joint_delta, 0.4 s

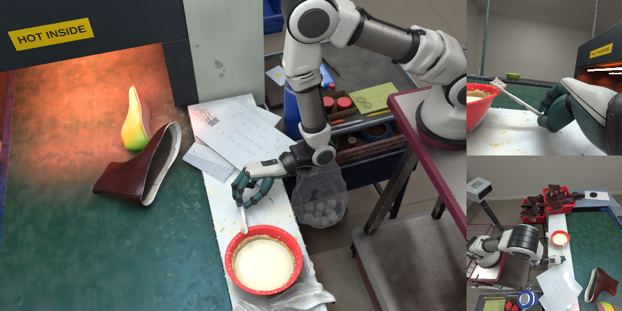R joints 13 57 11 135 -11 -84 18, 829 -58 35, 60 37 -71, 80 -29 52, 5, tips 16 37 123, 23 57 125, 6 57 124, -10 40 59. Camera 942 679 1128, -9 -63 -77, -98 21 -6

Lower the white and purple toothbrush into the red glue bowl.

R439405496538601542407495t500503499i500499499m500498499r500502498
